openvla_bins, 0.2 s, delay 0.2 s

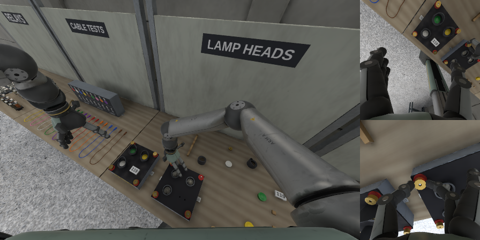R -48 261 744, 0 69 73, 73 50 -47, 20, tips 0 -19 145, 23 93 136, 0 18 146, -23 93 137. L -383 76 494, 0 69 72, 98 -13 13, 126, tips 0 76 145, 23 -74 147, 0 -74 147, -23 -74 147. Base. Camera 802, 0 -69 -73

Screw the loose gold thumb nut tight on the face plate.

128 128 128 129 182 185 10 128 128 128 128 125 130 128 128 128 128 124 130 128 128 128 128 128 128 255 128 128 128 128 128 128 128 128 128 128 128 128 128 128 128
